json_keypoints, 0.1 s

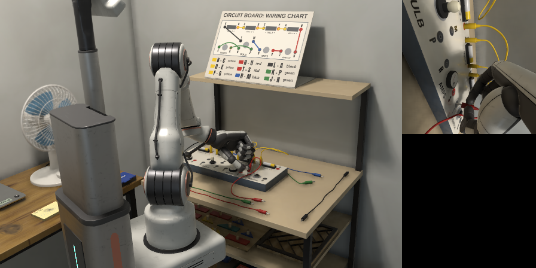R 540 157 812, 24 -73 -64, 95 31 0, 0, tips 23 52 154, 27 78 157, 9 64 89, -14 61 80, -31 59 73. Camera -537 -967 1519, 56 75 -34, 79 -61 -5
{"arm": {"points": [511.2, 244.5, 888.4, 530.5, 153.8, 811.5, 549.5, 160.1, 811.5], "thumb": [23.4, 52.5, 154.1], "index": [26.7, 77.8, 156.8], "middle": [9.4, 64.4, 88.8], "ring": [-14.2, 61.0, 79.7], "little": [-30.9, 59.0, 72.6]}}

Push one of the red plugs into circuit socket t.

{"arm": {"points": [510.8, 244.6, 887.9, 530.0, 153.8, 811.2, 549.0, 160.0, 811.1], "thumb": [25.8, 60.7, 150.3], "index": [28.1, 69.2, 152.3], "middle": [9.4, 64.4, 88.7], "ring": [-14.6, 61.0, 79.9], "little": [-30.1, 58.5, 73.0]}}
